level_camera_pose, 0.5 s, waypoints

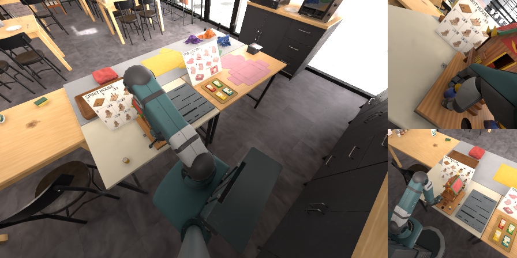R -270 841 440, -5 100 -1, -62 -2 78, 32, tips 14 23 124, 21 70 126, 4 70 125. Base. Head -51 58. Camera 864, 0 85 53, 100 0 0
R432710360495600499438498578032t500500500i500500500m500500500 B500500500 E500500

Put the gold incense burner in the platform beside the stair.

R432705360495600499438498578031t500501500i500501500
